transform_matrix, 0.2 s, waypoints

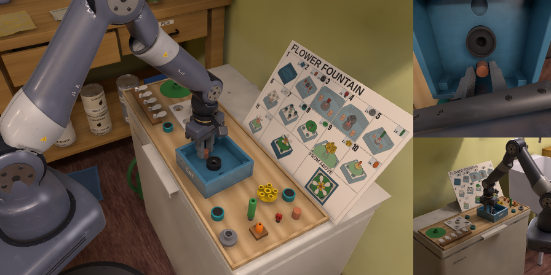R 487 -166 45, 0 0 -100, -99 17 0, 27. Base. Camera -121 -560 746, 63 40 -67, 54 -84 0
matrix: -0.172 -0.985 -0.004 0.487 -0.985 0.172 0.000 -0.166 0.001 0.004 -1.000 0.045; gripper: 0.027
base: 0.000 0.000 0.000

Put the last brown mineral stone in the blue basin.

matrix: -0.170 -0.985 -0.004 0.486 -0.985 0.170 0.000 -0.165 0.001 0.004 -1.000 0.051; gripper: 0.034
